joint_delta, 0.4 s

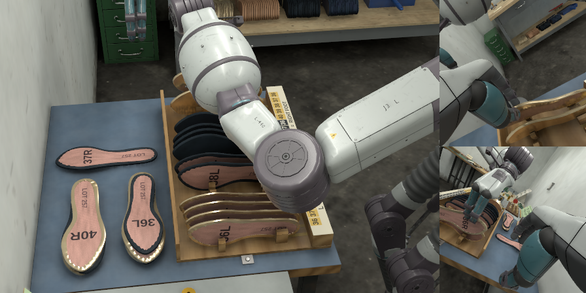R joints 78 54 -47 75 123 -84 -78, 739 -341 173, 0 34 -94, 0 94 34, 76, tips 21 10 153, 30 106 155, 6 107 154. L joints 88 16 -72 99 75 -66 -12, 600 -224 129, -2 -1 -100, -4 100 -1, 2, tips 22 -44 153, 30 -67 154, 6 -68 154. Torso joints 478. Base. Camera 712 1062 993, -10 -75 -66, -99 12 1

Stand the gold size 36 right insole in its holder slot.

R501500500501500499502501t500500500i500500500m500500500 L491502486492496517485498t502485495i499509497m500505497 B500500500
